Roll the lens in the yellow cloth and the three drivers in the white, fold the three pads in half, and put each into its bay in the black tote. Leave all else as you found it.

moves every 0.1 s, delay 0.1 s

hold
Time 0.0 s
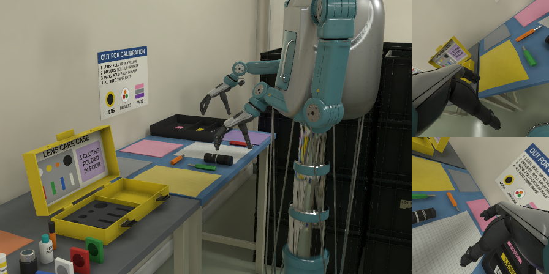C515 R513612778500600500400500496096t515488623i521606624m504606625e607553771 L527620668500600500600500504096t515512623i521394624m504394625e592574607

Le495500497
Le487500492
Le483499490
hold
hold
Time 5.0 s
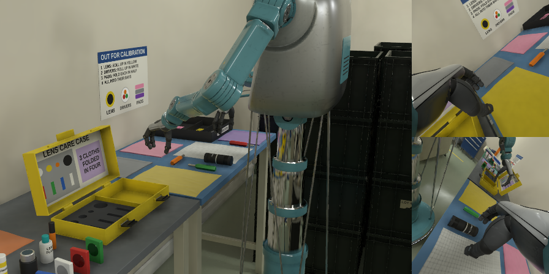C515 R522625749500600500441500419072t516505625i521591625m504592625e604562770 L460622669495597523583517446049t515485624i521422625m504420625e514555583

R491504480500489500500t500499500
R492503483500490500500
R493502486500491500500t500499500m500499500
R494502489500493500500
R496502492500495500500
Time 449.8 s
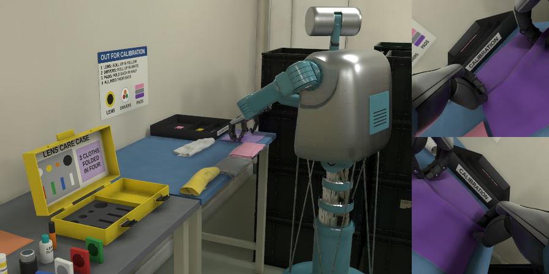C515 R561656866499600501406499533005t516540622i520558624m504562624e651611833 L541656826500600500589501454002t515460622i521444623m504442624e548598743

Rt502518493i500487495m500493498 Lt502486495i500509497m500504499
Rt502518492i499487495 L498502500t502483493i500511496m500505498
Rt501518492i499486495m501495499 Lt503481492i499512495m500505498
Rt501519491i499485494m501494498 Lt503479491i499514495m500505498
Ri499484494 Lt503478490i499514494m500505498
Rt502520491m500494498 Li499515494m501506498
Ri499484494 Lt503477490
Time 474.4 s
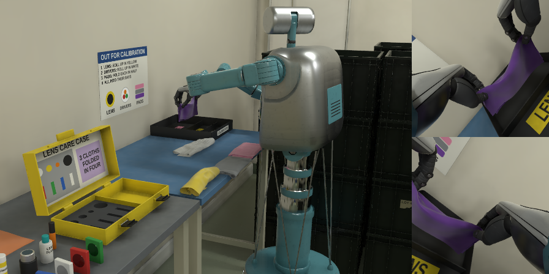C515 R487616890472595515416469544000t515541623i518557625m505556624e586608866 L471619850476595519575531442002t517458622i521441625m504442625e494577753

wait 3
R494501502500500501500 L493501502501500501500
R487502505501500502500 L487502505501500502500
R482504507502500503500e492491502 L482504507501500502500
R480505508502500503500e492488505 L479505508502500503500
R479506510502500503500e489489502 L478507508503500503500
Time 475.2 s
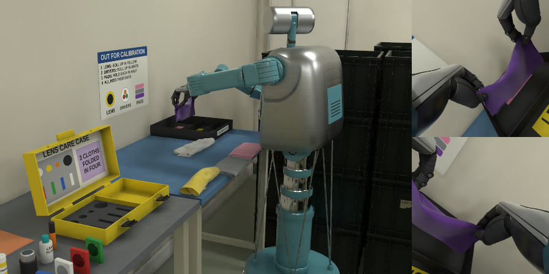C515 R482617892470594516417466544000t515541623i518557625m505556624e584606866 L466620852474594520575533442002t517458622i521441625m504442625e494577755

R478507509502500504500e487491497 L477508509503500503500t501478490
R478508508502501504500 L477508509503500503500
R480509508501501504500 L479508508502500504500i499520492
R483509507501500503500 L482509506502500503500
R485510506502500503500 L485510506502500503500
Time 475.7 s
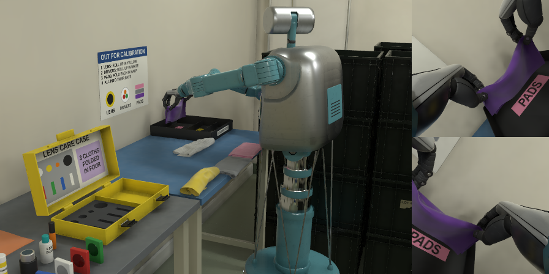C515 R470621897465592519419460543000t515542623i518557625m505556624e577600865 L453624857469592524572540444002t517458622i520440626m503442625e498579759

R488512505502500503500 L489512505502500503500
R491513504 L491514504502500502500
R492515504501500502500 L492516503
R493517503501500502500 L493516503501500502500
R495516502 L495516502
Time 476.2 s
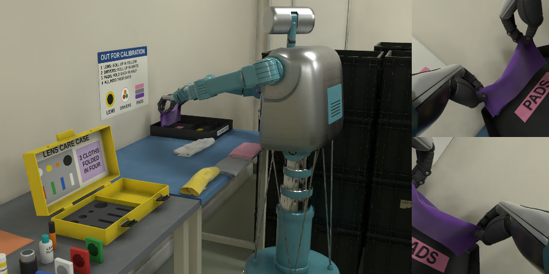C515 R464627900461590521421456542000t515542623i518558625m505556624e572597861 L447631860466590527571544445001t516458622i519440626m503442625e502583765

R497514501501500501500 L497515502501500501500
R499512500500500500500 L499511500
R502510500 L502509499500500499500
R504508499499500498500 L502508499498500498500
R506508498499500497500 L504507499498500497500
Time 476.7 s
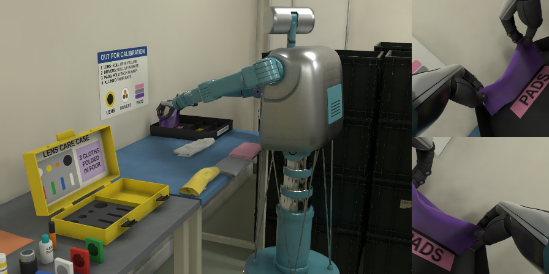C515 R463634900460589521421455542000t515542623i518558625m505556624e570596859 L446638860465589528570545445001t516458622i519440626m503442625e506586768

R506506498498500497500 L505506499498500497500
R505507497498500496500 L504507498497500497500
R505507497498500496500 L504507498497500497500
R505507498498500497500 L505507498498500497500
R506508498498500497500 L505507498498500497500m501509496
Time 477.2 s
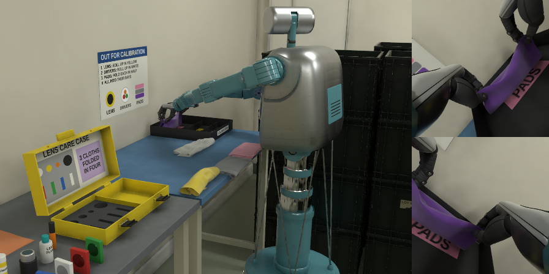C515 R466639899466592518418462543000t515542623i518557625m505556624e571597859 L448642859470592524573538443001t516458623i519441626m503442625e507587769

R506508498498500496500 L504507499497500497500
R506508498498500496500 L504507499497500497500
R506507498498500496500 L504507498497500496500
R506507497498500496500 L505507498498500496500t502477489
R505507497498500496500 L505506498498500497500i501520492
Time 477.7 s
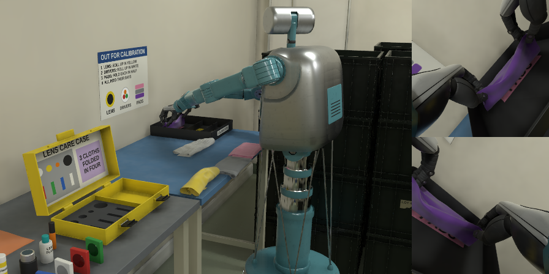C515 R469643897473595515416469545000t515541623i518557625m505556624e572599860 L451646858476595519575531441001t516458623i519441626m503442625e509587770

R505508498498500496500 L505507498497500497500
R506507498498500497500 L505507498497500497500
R507508497498500497500 L505507498498500497500
R507509497498500496500 L506507498498500497500
R507509497498500496500 L506507498497500497500
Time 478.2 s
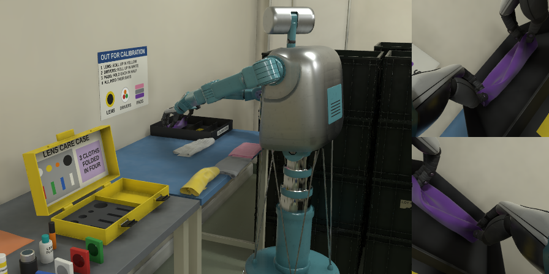C515 R473647896479597511414476545000t515541623i518557625m505556624e573600860 L454650857481597515576524440001t516458623i519441626m503443625e510588771

R506508498498500497500 L505506498497500497500
R506507498499500497500 L505505498498500497500
R505506498499500497500 L505505498498500497500m501509496
R504505498499500498500 L503504498
R503504499499501498500 L502503499499500499500
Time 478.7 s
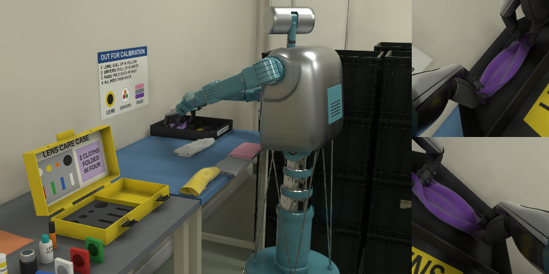C515 R476651894485598508413483546000t515541623i518557625m505556624e574601860 L457653856486599511577517439002t516459623i519441626m504443625e511588772

R502502500
L501501500
hold
hold
hold
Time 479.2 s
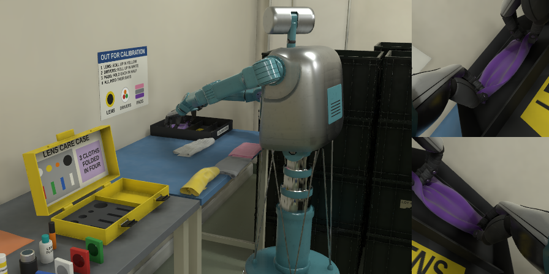C515 R477652894486599508413484547000t515541623i518557625m505556624e574601860 L457654855487599510577516439001t516459623i519441626m504443625e511588772

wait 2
Rm500493497
Rt502516493i502486494m500496498 L501500500500500499500t501483493i501515494m501506497
R499499500t501503499i502496498m500501500 L501499499t499497499i502506498m501501499
R499498500499500499500t500494501i502502500m500504501 L501498499499500499500t498506501i501500499m500498500
R499498500t499489501i501506500m500507501 L501498500t498511501i500495499m500494500
R499498501t499491502i501504501m499504501 L501498501t497508501i500498500m500497500
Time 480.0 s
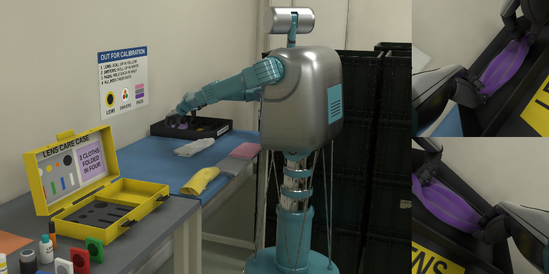C515 R477652894487599507413485547004t516540623i521558625m505558625e574601860 L458653855488599509578515439005t517461624i521441626m504441625e510588772

R499499501500500499500t499490501i500507500m500507500 L501498500500500499500t498512500i500493500m500493500
R498498500t500496500i500503500m500502500 L500497500t499504500i500497500m500497500
R498498500499500499500t500495500i500505500m500505500 L499497500499500499500t500507500i500493500m500493500
R499497500t500499500i500502500m500502500 Lt501501500i500497500m500498500
R499496501t500496500i500504500m500504500 L500498500t501504500i500494500m500495500
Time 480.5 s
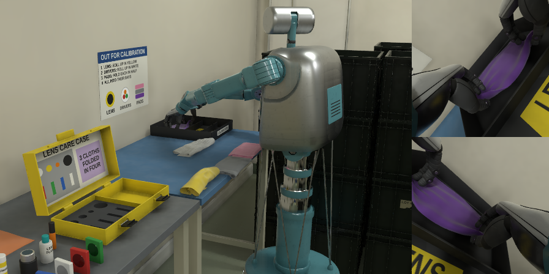C515 R476651894489599506413487547023t515528624i521565625m504565625e572599860 L458652855490599508578513439024t514473624i521434625m504434625e510587772

R499497501t500498500i500502500m500502500 L500497500
R499495500500499499500t500497500i500503500m500503500 L500495500t500503500i500497500m500497500
R500494499 L501494500500499500500e494494497
R501492499 L501492499e492493495
R502491500500499501500t500498500i500501500m500501500 L501489499500499500500e492495494
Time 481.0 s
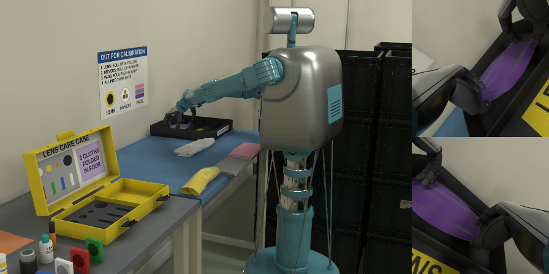C515 R476648894489599506412488546031t515524624i521570625m504570625e572597860 L458650855490599508578513439034t515477624i521429625m504429625e509586771

R502489500m500501500 L502488499500499500500
R501489500500499501500i500501500 L501487499
R501489499 L501488499500499500500
R501490499500499500500 L501489499
R501491500501499500500 L501491500501499501500
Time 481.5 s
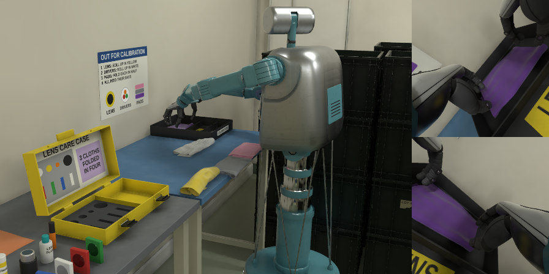C515 R477643894488599506412486545034t515522624i521571625m504571625e574599862 L459644855489599508579513440034t515478624i521429625m504429625e505583768

R500493500 L501493500
R501497500500499500500 L501497500500499500500
L500499500
hold
hold
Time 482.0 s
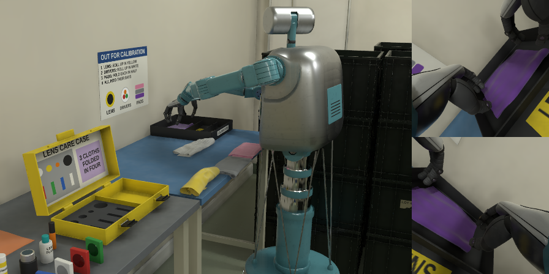C515 R477640894488599506411486543034t515522624i521571625m504571625e575599863 L459641855489599508580514442034t515478624i521429625m504429625e504582767

L497503502499500499500t500498500i500502500m500502500
L494507505499501499500t500495500m500501500
L492510508499501499500t501487498i500507499m500504499
L491511507499501498500t500496500i500503500m500504500
L494508505t500497500i500503500m500504500
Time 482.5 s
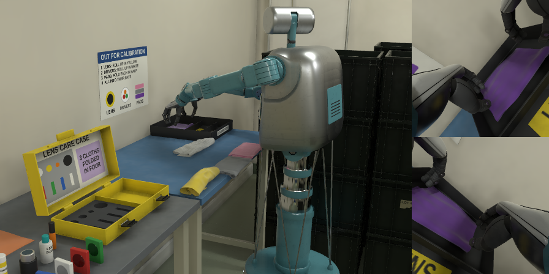C515 R477640894488599506411486543034t515522624i521571625m504571625e575599863 L457643856490599507580512441026t515472624i521431625m504431625e508582772

Li500502501m500504501
Li500503500m500504500e509498507
Lt500501500i500499500m500501500
L500501500t500494499i500503499m500502499
Lt500501500i500500501m500501500
